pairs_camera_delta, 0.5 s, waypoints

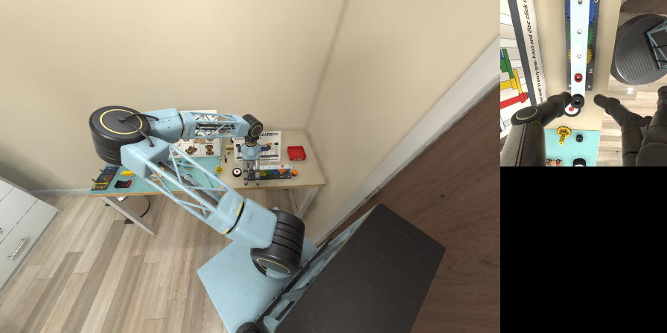R 3 -2 949, 0 64 77, 4 77 -64, 39, tips 0 -34 176, 30 124 157, 0 29 178, -30 121 160. Base. Camera 1634, 0 -64 -77

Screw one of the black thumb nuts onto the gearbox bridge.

position x=-3 y=+40 z=-32 rotation rx=-0.1 ry=+0.0 rz=+0.0 grip=-5 thumb thumb_x=+0 thumb_y=+5 thumb_z=-1 index index_x=+0 index_y=-1 index_z=+1 middle middle_x=+0 middle_y=+0 middle_z=+0 ring ring_x=+0 ring_y=+4 ring_z=-4 | base forward=+0 left=+0 turn_left=+0.0
